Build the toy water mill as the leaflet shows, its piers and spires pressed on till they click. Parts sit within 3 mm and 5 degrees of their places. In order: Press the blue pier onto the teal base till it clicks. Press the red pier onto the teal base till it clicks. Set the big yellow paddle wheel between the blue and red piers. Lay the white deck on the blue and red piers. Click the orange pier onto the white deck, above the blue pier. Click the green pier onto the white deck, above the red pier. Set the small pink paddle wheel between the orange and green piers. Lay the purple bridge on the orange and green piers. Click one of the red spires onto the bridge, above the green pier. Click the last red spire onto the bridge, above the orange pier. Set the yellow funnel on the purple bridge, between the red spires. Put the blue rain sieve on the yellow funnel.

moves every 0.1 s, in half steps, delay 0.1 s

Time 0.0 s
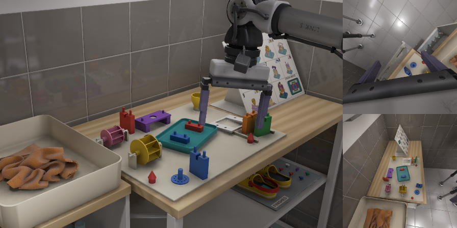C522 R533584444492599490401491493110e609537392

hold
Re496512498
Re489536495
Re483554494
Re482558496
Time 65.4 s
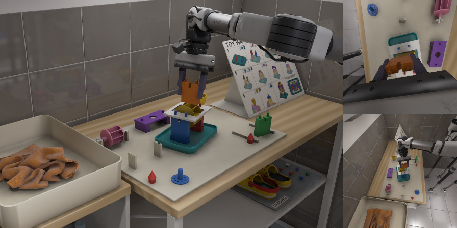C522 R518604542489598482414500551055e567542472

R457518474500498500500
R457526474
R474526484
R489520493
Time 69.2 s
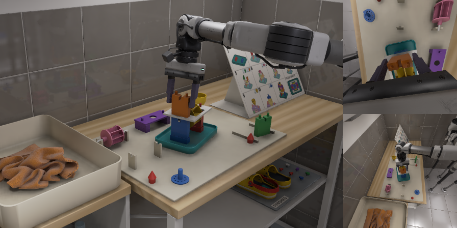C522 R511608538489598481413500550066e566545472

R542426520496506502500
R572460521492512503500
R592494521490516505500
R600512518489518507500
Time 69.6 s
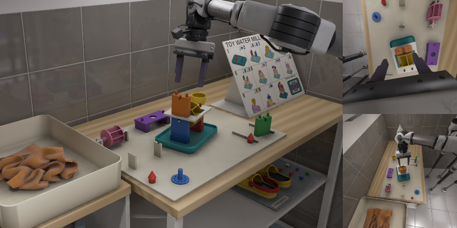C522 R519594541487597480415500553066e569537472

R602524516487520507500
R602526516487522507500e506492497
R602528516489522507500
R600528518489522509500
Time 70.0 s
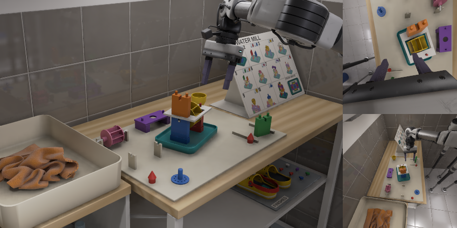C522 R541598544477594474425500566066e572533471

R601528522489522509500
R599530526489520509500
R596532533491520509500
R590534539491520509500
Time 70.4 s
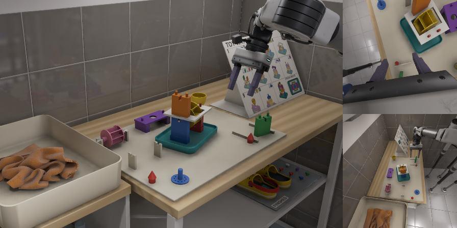C522 R562603549466590472435500576066e568530479

R585536548493518509500
R578540555493516509500
R563548548495514507500e461520618
R546552536496510504500
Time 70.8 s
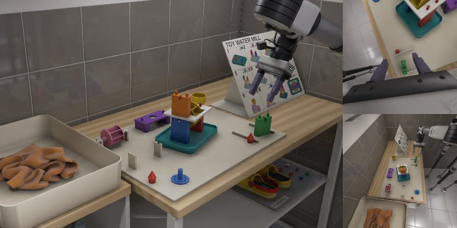C522 R579611558456585472446500584066e561530503

R522546516
R504536504500502500500
R496520498
hold
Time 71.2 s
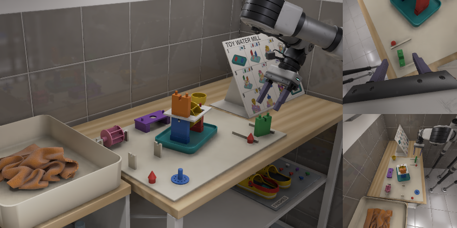C522 R583620560454584472448500586066e559535510

hold
R500500500
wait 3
R496522496500500500476
R489546491
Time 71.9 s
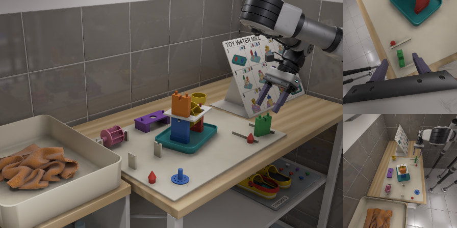C522 R582620561454585473449500586066e558535510

R485562489
R483562492
R487556493
R489548493
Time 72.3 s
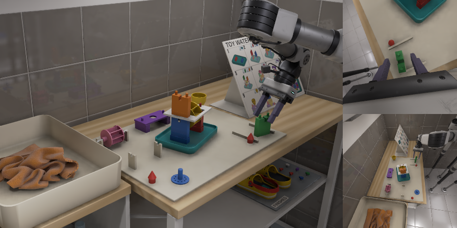C522 R579632559454585472449500586043e556542511

R491534495
R494520497
R498508498
R500502500
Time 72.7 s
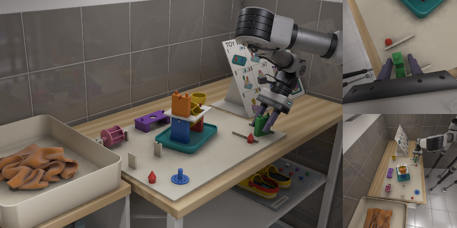C522 R578638558454585473449500586042e555545511

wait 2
R500500500500500500460
R500500500500500500460
R500500500500500500460
hold
R500500500500500500463
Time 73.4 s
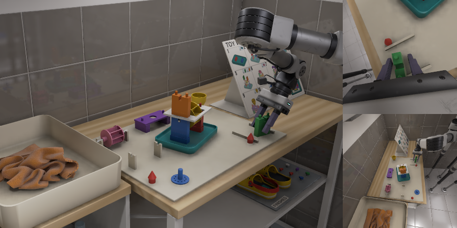C522 R578638558454585473449500586030e555545511

hold
hold
hold
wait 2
R496476500500504500500
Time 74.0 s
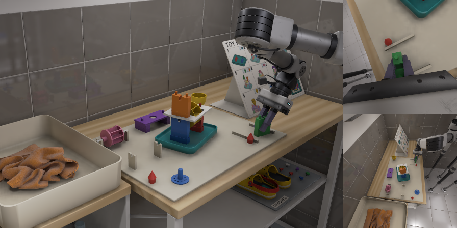C522 R578638558454585473449500586018e555545511

R490452501500508500500
R476442502500518500500e516460454
R464448504500530500500e515482432
R454456504500538500500e519488424
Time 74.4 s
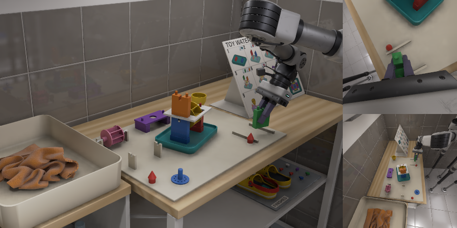C522 R574628559451585478459500591018e558539502

R452462505500538500500e520496420
R448464505500538502500e522504419
R444464503500538502500e528502415
R436460502500538500500e533508410
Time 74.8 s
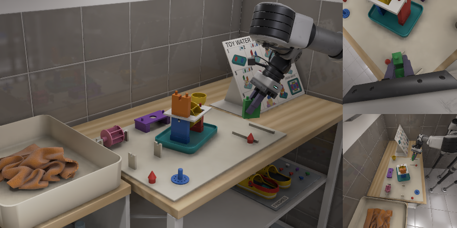C522 R563621560447584492484500599018e562539486

R428456501500538500500e539508410
R422454500502538500500e548496415
R420452500500540502500e549482427
R424454501500540502500
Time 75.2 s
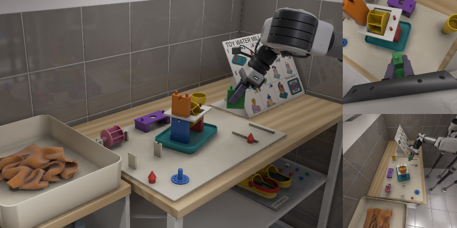C522 R548612560447584506511500599018e570538469

R430458505500538500500
R436464506500538500500
R440468508500538500500
R448474507500536500500
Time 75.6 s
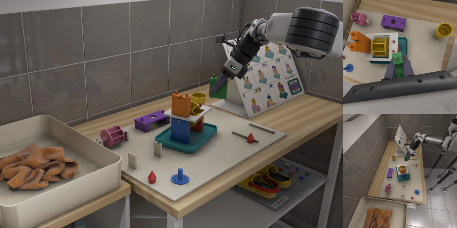C522 R535604562450584519536500593018e576538462

R456482506502530500500
R472500503500520500500
R486514501500510500500
R496516500
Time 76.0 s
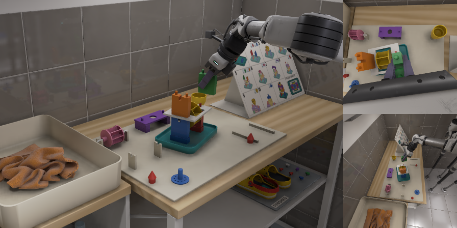C522 R529603563454584527550500587018e577540459

hold
hold
hold
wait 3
R476508500500500502500
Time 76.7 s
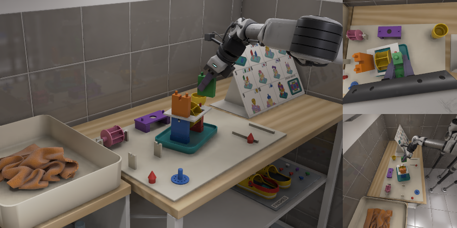C522 R529604563454584527550500586018e577541459

R454516501
R452524499
R470524499
R488520499
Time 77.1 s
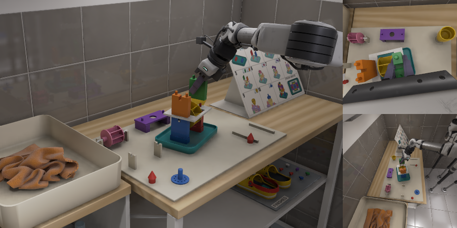C522 R521608563453584527550500586018e574544461

R496514500
R500512500
R500510500
R502508500
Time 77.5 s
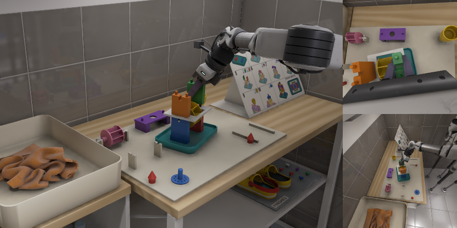C522 R520611563453584527550500586018e574546461

R500502500
hold
hold
R500504500
R500510500
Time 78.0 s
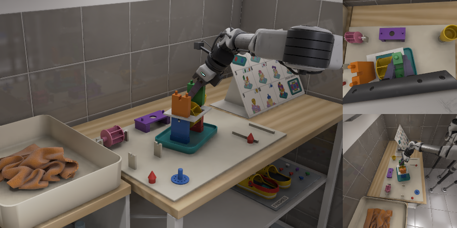C522 R520611563453584527550500586018e574546461

R500514500
R502514500
R502516500
R502524500
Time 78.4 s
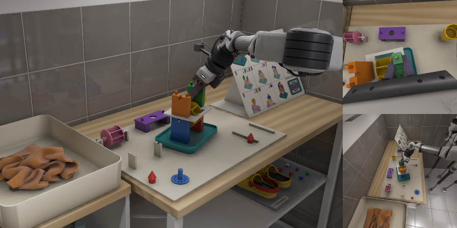C522 R520613563452583528550500586018e573547461

R500530500
R500534500
R500534500
hold
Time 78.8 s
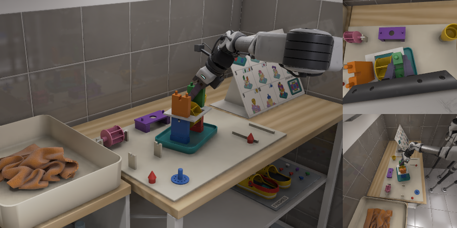C522 R521613563452583528550500586018e573548461

hold
R500524500
R500514500
R500508500
R500500500
R500498500
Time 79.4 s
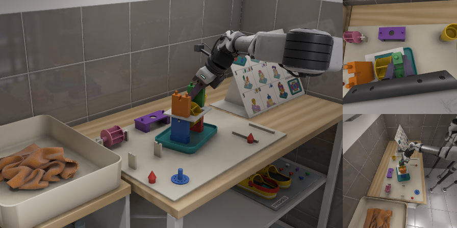C522 R520613563453584527550500586018e573547461

R502496500
hold
hold
R502496500500500500511
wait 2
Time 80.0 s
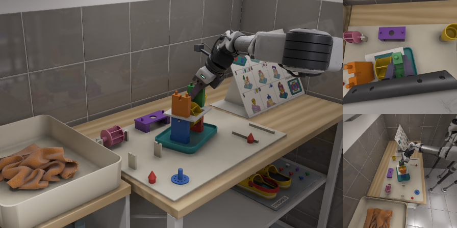C522 R520613563453584527550500586019e574547461

hold
hold
hold
R510470495e512474495
R521436490
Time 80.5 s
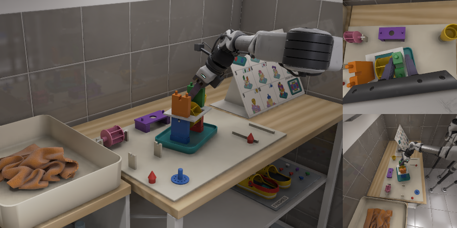C522 R521612563453584527550500586029e574546460

R527414485
R525420484
R502440482500504500500
R476462478500506502500
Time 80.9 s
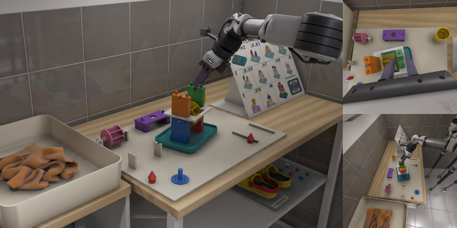C522 R525598560453584527550500586029e579538458

R441484472502510504500
R416498464505512506500
R403508457505512506500
R401512457505512506500
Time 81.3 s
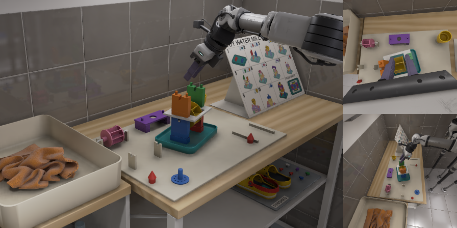C522 R513593554453582532556500583029e581543453

R405520457503510506500
R409530457503510506500
R413538454503510506500
R415544454505508506500
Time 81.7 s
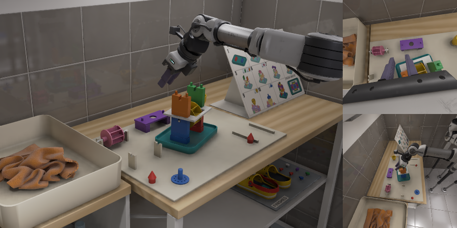C522 R494598546453580538562500578029e579552453

R417548452502508504500
R419552454502508504500
R421554455502508504500
R425558457503508506500
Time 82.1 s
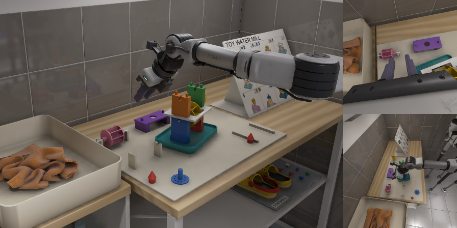C522 R477608537453578542567500574029e575563456

R434558466502506504500
R448556477502504504500
R467546493
R482534502
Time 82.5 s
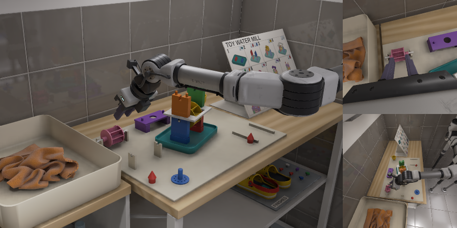C522 R465620531454576545570500571029e572573461

R493516507
R498506502
hold
hold
